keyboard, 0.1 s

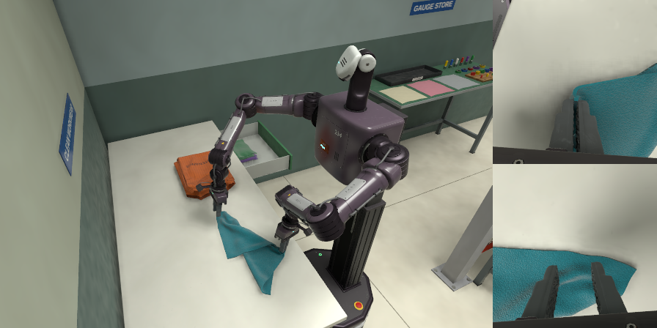R -168 1029 1012, -12 98 -14, -41 8 91, 33. L 127 1080 832, -18 97 -19, -69 -26 -68, 3. Base. Camera 1921, -2 60 80, 100 3 0

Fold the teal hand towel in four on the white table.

R> d5 r1 s12 e3 l1 L> x1
